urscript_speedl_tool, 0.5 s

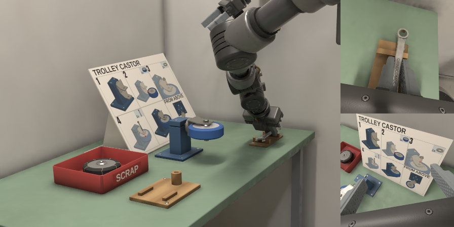R 122 103 1710, -77 63 -6, -11 -5 99, 110. L 309 443 1615, 39 71 58, 83 0 -56, 12. Base. Camera 472, -1 22 97, 100 4 0

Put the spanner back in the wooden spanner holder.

speedl(in_tool([0.000, 0.000, 0.000, 0.00, 0.00, 0.00]), a=5) # right
rq_move(0) # right
speedl(in_tool([-0.003, 0.002, 0.003, 0.02, 0.02, -0.02]), a=5) # left
rq_move(176) # left
set_base([0.000, 0.000, 0.000])
